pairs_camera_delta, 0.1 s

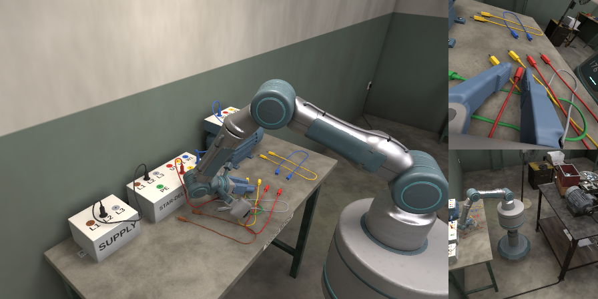R 98 146 1144, 76 15 63, 52 44 -73, 23. Base. Camera 731, 4 -86 -52

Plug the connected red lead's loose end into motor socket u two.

position x=+3 y=+0 z=+2 rotation rx=+0.0 ry=-0.1 rz=+0.1
